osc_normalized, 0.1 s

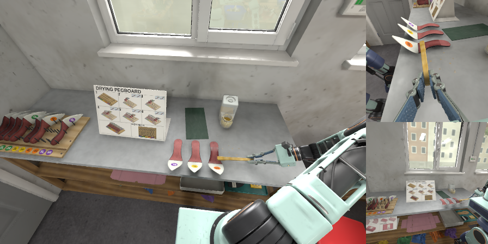R 400 -177 43, 6 83 -56, 98 5 18, 13. Base. Head 6 49. Camera -3 143 762, 66 7 -75, 10 -99 0

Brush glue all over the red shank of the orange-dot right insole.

[0.003, 0.011, -0.032, 0.000, 0.000, 0.000, 0.87, 0.000, 0.000, 0.000, 0.000, 0.000]
